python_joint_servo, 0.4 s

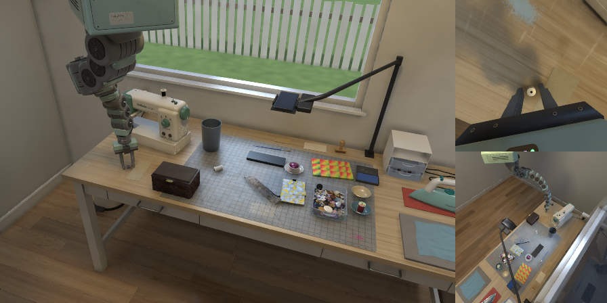R joints -33 23 25 -11 28 -11 -34, 571 -73 11, 0 -1 -100, -6 -100 1, 38. Torso joints 538. Base. Camera -923 204 1060, 73 -42 -55, -47 -88 4
arm.servo_j([-0.580, 0.405, 0.428, -0.199, 0.480, -0.196, -0.590])
arm.gripper.move(0.038)
torso.move(0.538)
base.move(0.000, 0.000, 0.000)

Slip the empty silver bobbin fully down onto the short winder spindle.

arm.servo_j([-0.571, 0.407, 0.428, -0.202, 0.490, -0.195, -0.610])
arm.gripper.move(0.031)
